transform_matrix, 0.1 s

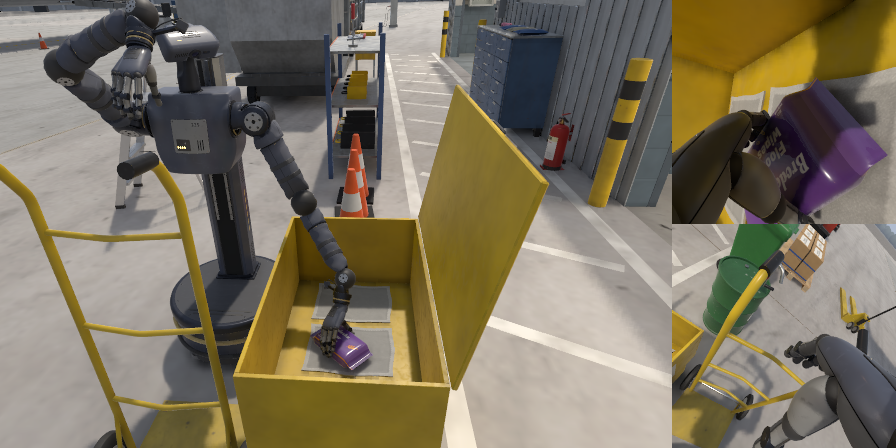R 484 75 1168, 0 0 -100, 100 0 0, 96, tips 15 -12 123, 21 106 124, 4 106 125, -13 107 122, -28 104 102. L 400 515 342, 22 33 -92, -73 68 7, 96, tips 15 14 122, 21 -111 120, 4 -109 125, -12 -108 121, -28 -103 103. Camera 1454 614 1397, -87 -8 -48, -8 100 -2
right matrix: 0.002 1.000 0.000 0.484 1.000 -0.002 0.001 0.075 0.001 0.000 -1.000 1.168; gripper: 0.096; thumb: 0.015 -0.012 0.123; index: 0.021 0.106 0.124; middle: 0.004 0.106 0.125; ring: -0.013 0.107 0.122; little: -0.028 0.104 0.102
left matrix: -0.643 -0.733 0.223 0.400 -0.658 0.677 0.330 0.515 -0.393 0.066 -0.917 0.342; gripper: 0.096; thumb: 0.015 0.014 0.122; index: 0.021 -0.111 0.120; middle: 0.004 -0.109 0.125; ring: -0.012 -0.108 0.121; little: -0.028 -0.103 0.103

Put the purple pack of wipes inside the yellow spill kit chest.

right matrix: 0.001 1.000 0.000 0.484 1.000 -0.001 0.002 0.075 0.002 0.000 -1.000 1.168
left matrix: -0.643 -0.732 0.224 0.400 -0.657 0.678 0.329 0.515 -0.393 0.064 -0.917 0.343; gripper: 0.094; thumb: 0.012 -0.002 0.124; index: 0.022 -0.098 0.124; middle: 0.004 -0.094 0.127; ring: -0.012 -0.097 0.124
